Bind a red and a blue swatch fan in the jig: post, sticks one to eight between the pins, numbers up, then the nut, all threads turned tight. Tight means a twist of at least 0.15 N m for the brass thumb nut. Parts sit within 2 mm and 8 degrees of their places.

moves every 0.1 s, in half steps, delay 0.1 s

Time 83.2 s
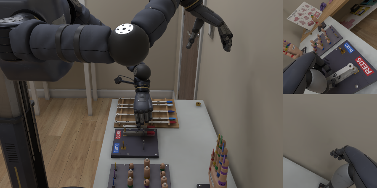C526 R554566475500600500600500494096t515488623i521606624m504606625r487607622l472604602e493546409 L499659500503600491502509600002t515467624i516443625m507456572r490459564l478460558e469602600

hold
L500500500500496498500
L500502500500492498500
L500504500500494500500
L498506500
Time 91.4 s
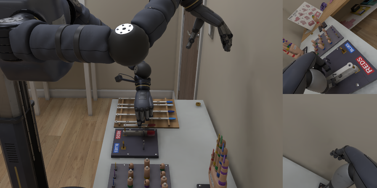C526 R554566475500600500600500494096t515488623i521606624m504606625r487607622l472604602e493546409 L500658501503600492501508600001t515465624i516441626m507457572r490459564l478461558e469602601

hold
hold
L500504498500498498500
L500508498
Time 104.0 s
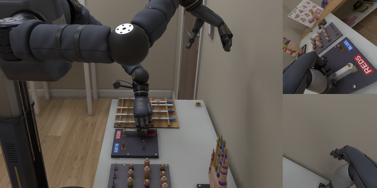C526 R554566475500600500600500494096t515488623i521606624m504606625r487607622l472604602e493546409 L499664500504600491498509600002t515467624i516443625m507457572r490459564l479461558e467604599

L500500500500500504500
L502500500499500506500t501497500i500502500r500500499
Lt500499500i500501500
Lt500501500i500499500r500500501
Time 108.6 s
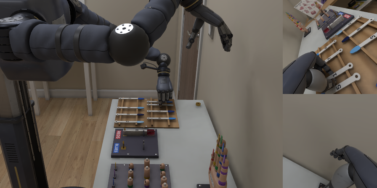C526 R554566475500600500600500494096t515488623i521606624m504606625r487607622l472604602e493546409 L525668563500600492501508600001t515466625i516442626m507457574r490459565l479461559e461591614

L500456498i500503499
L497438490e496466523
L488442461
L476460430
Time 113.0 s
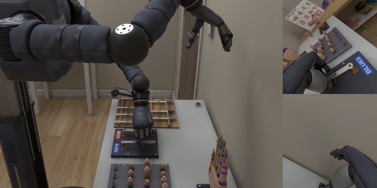C526 R554566475500600500600500494096t515488623i521606624m504606625r487607622l472604602e493546409 L499662478504600492498508600001t515466625i516442626m507457572r491459563l478461557e475610581

L502508500499500508500
L502506500
hold
L500500500
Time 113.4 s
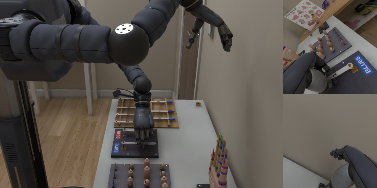C526 R554566475500600500600500494096t515488623i521606624m504606625r487607622l472604602e493546409 L499663478500600491498509600001t515466625i516442626m507457572r491459563l478461557e475610581

hold
L500502500500500502500
L502510500501500510500
L504518500500500516500
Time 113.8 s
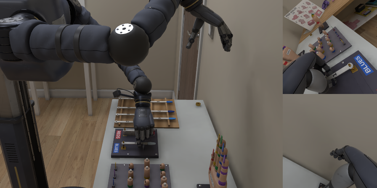C526 R554566475500600500600500494096t515488623i521606624m504606625r487607622l472604602e493546409 L499664478500600491498509600001t515466625i516442626m507457572r491459563l478461557e475610581

L500514500500500500500
L494506501500500480500
L490502501501500472500
L490502501499500472500t501498499i500502499
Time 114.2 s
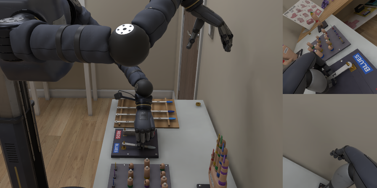C526 R554566475500600500600500494096t515488623i521606624m504606625r487607622l472604602e493546409 L499667478501600491498509600001t515466625i516442626m507457572r491459563l478461557e475611580

L494502501500500482500t500499500i500501500e491504507
Lt500501500i500499500
L502502500500500500500t500503500i500498500
Lt500504500i500497500
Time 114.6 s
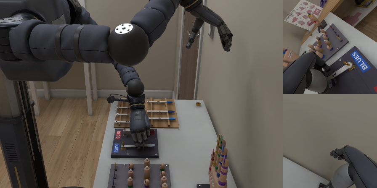C526 R554566475500600500600500494096t515488623i521606624m504606625r487607622l472604602e493546409 L498667478514599492499509600002t515466625i516441626m507457572r491459563l478461557e473612582

Lt500505500i500496500
Lt500507500i499495499m500500501r500500501l500500501
Lm500500502r500500502l500500502
Li499498500
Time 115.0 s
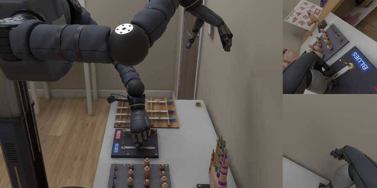C526 R554566475500600500600500494096t515488623i521606624m504606625r487607622l472604602e493546409 L499667478514599491499509600007t515469624i516438626m507457572r491459564l478461557e473612582

Lt500504501
L500498500t500504501
L500490500l501500500
L498478504
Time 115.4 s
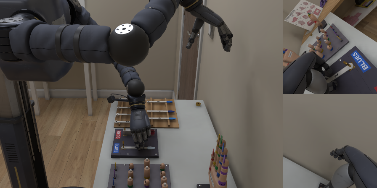C526 R554566475500600500600500494096t515488623i521606624m504606625r487607622l472604602e493546409 L499666478514599492499509600013t515474625i515435626m507457574r491459565l478461559e473612582

L496466519500500502500t500497500
L492462539498500504500t500496500
L487472564499502506500
L481484583501502506500t500496500i500502500
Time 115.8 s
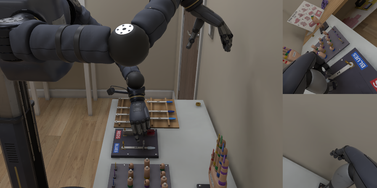C526 R554566475500600500600500494096t515488623i521606624m504606625r487607622l472604602e493546409 L497659484512599491499509600011t515472625i515435626m507457574r491459565l479461559e473609587

L480492591501502508500t500497499i501505499
L480496591501502508500t500498500i500502500
L481500589501502508500
L481504589501502508500i500499500
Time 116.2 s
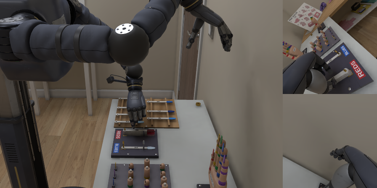C526 R554566475500600500600500494096t515488623i521606624m504606625r487607622l472604602e493546409 L493658504507599491500509600006t515469624i515438626m507457574r491459565l479461559e467600604

L483508582501502508500
L485510570499502508500
L489516551
L494518533
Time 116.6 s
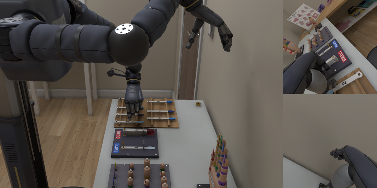C526 R554566475500600500600500494096t515488623i521606624m504606625r487607622l472604602e493546409 L489659521501600491501509600006t515469625i516438625m507457574r491459565l479461559e459591616

L498512514502500502500
hold
hold
hold
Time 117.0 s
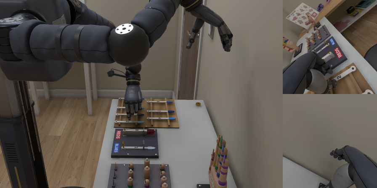C526 R554566475500600500600500494096t515488623i521606624m504606625r487607622l472604602e493546409 L488662524500600492501508600006t515469625i516438625m507457574r491459565l479461559e457589618

L500516500
L500532500
L498532498
L498522498
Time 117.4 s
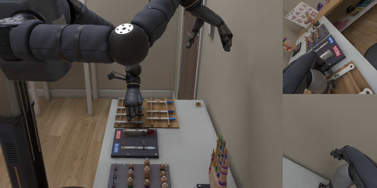C526 R554566475500600500600500494096t515488623i521606624m504606625r487607622l472604602e493546409 L489666524500600492501508600006t515469625i516438625m507457574r491459565l479461559e457591617

L500510500
L500502500
hold
Lt500494500i500505500
hold
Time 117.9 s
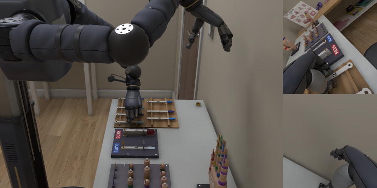C526 R554566475500600500600500494096t515488623i521606624m504606625r487607622l472604602e493546409 L488668524500600492501508600006t515469625i516438625m507457574r491459565l479461559e457592616

Lt500494500i500505500
Lt500497499i500502499
Li500503499m500500499r499500499l500500499
Lm500500498
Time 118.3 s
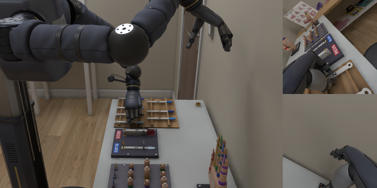C526 R554566475500600500600500494096t515488623i521606624m504606625r487607622l472604602e493546409 L488668524500600492501508600001t515465625i516441626m507457574r491459565l479461559e457592616

L500496500
L500488500r500500499l500500499
L502468496
L503446488
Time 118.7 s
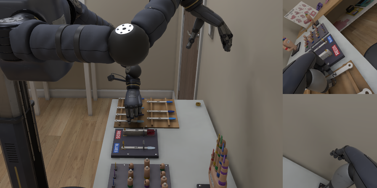C526 R554566475500600500600500494096t515488623i521606624m504606625r487607622l472604602e493546409 L488666524500600492501508600001t515465625i516441626m507456572r490460564l479461558e457592617

L508440465
L515450434500500498500
L519470411
L522486403500500498500
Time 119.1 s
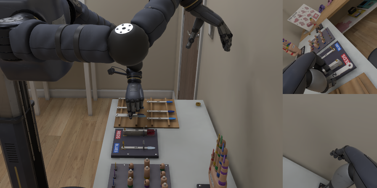C526 R554566475500600500600500494096t515488623i521606624m504606625r487607622l472604602e493546409 L491655513501600491501509600001t515465625i516441626m507457572r490460564l479461558e461592614

L523496401e554538424
L523500401500500498500
L520504405
L519510411500500498500
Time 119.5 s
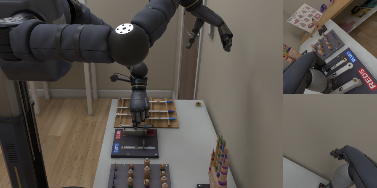C526 R554566475500600500600500494096t515488623i521606624m504606625r487607622l472604602e493546409 L496654491502600492501508600001t515465625i516441626m507457572r490460564l479461558e473600597

L515516430
L509524457498500498500
L504522481
L502512496
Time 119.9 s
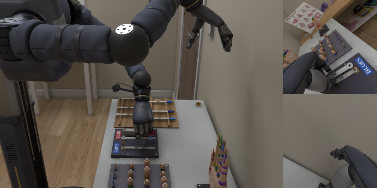C526 R554566475500600500600500494096t515488623i521606624m504606625r487607622l472604602e493546409 L499658478503600491501508600001t515465625i516441626m507457572r490460564l479461558e478606583

L500502500500500498500
hold
hold
L498504500500498500500
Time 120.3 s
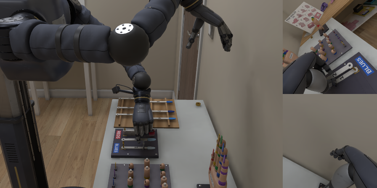C526 R554566475500600500600500494096t515488623i521606624m504606625r487607622l472604602e493546409 L499659478503600491502509600001t515465625i516441626m507457572r490460564l479461558e478607582

L498508500500496500500
L498508500500496500500
hold
L500502498
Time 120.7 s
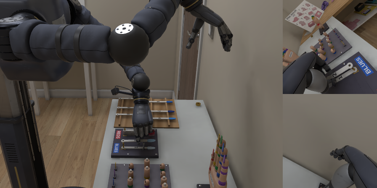C526 R554566475500600500600500494096t515488623i521606624m504606625r487607622l472604602e493546409 L499660478503600491499509600001t515465625i516441626m507457572r490460564l479461558e477607582

L502502496
L502502500
L502502504
L501500506
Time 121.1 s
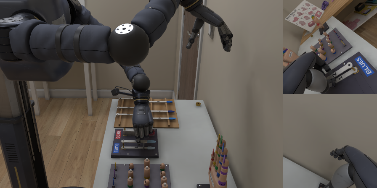C526 R554566475500600500600500494096t515488623i521606624m504606625r487607622l472604602e493546409 L499661478504600491499509600001t515465625i516441626m507457572r490460564l479461558e477608582

L496500504
L494502501
L496502496
L500502496
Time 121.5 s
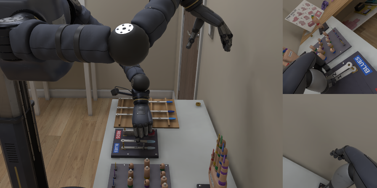C526 R554566475500600500600500494096t515488623i521606624m504606625r487607622l472604602e493546409 L498661478504600491499509600001t515465625i516441626m507457572r490460564l479461558e477608582

L502502498
L502502500
L502504502
L502508502500500504500
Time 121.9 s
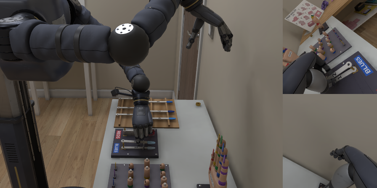C526 R554566475500600500600500494096t515488623i521606624m504606625r487607622l472604602e493546409 L499662478504600491499509600001t515465625i516441626m507457572r490460564l479461558e477608582

L502510500499500508500
hold
L502502500500500502500
hold
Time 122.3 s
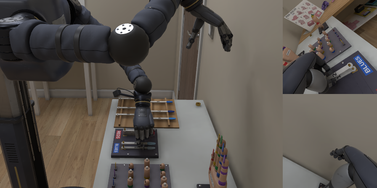C526 R554566475500600500600500494096t515488623i521606624m504606625r487607622l472604602e493546409 L499663478500600491499509600001t515465625i516441626m507457572r490460564l479461558e477608581

hold
L500510500501500508500
L502516500501500512500
L500514500500500500500
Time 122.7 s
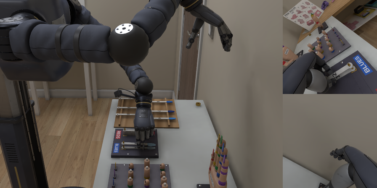C526 R554566475500600500600500494096t515488623i521606624m504606625r487607622l472604602e493546409 L499665478496600492499508600001t515465625i516441626m507457572r490460564l479461558e477608581

L496508500498500484500
L492504501499500476500
L492502501500500478500t501498499i500502499
L496502500500500486500t500499500i500501500
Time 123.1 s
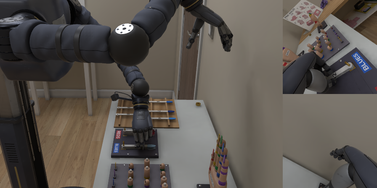C526 R554566475500600500600500494096t515488623i521606624m504606625r487607622l472604602e493546409 L499666478507599491500509600001t515465625i516441626m507457572r490460564l479461558e475609581

L500500500t500501500i500499500
Lt500502500i500498500
Lt500504500i500496500
Lt500505500i499495500
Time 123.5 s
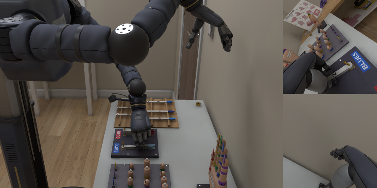C526 R554566475500600500600500494096t515488623i521606624m504606625r487607622l472604602e493546409 L499667478511599491500509600003t515467625i516440626m507457572r490460564l479461558e474610582

Lt500505500m500500501r500500501l500500501
Lt500504500m500500502r500500502
Ll500500502
hold
L500498500i500501500
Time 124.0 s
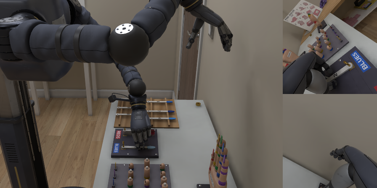C526 R554566475500600500600500494096t515488623i521606624m504606625r487607622l472604602e493546409 L499667478511599491500509600010t515471624i515435626m507457574r490460566l478461559e474610582

L500488500
L498476504t500499500
L497468526500500502500
L494464553
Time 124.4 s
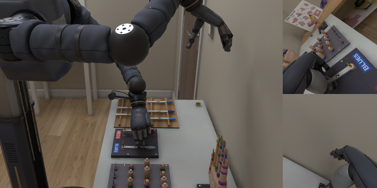C526 R554566475500600500600500494096t515488623i521606624m504606625r487607622l472604602e493546409 L498663479511599491500509600010t515472624i515436626m507457574r490460566l478461560e474610583

L491472579498500504500
L486484596i500502500e477454587
L487492602500502504500t500498500e471448588
L487496604501502506500
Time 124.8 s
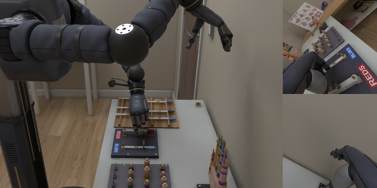C526 R554566475500600500600500494096t515488623i521606624m504606625r487607622l472604602e493546409 L496658497509599491500509600009t515471624i515437626m507457574r490460566l478461560e471602598

L487500604501500506500
L487502602501500506500
L487502602501502506500
L487500604
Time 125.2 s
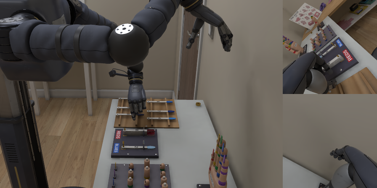C526 R554566475500600500600500494096t515488623i521606624m504606625r487607622l472604602e493546409 L493658520505599491500509600007t515469624i515438626m507457574r490460566l478461560e462590615

L487502604500500504500
L487504602501500506500
L488506596501502506500
L489510586
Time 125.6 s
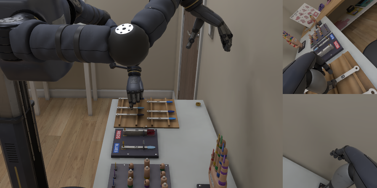C526 R554566475500600500600500494096t515488623i521606624m504606625r487607622l472604602e493546409 L490658543502600491500509600006t515469624i515438626m507457574r490460566l478461560e450578626

L493516563
L494518541500500502500
L496514521
hold
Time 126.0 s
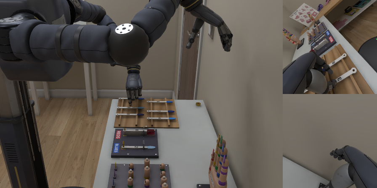C526 R554566475500600500600500494096t515488623i521606624m504606625r487607622l472604602e493546409 L488661556500600491500509600006t515469624i515438626m507457574r490460566l478461560e444573630

hold
hold
L502516498
L504530500
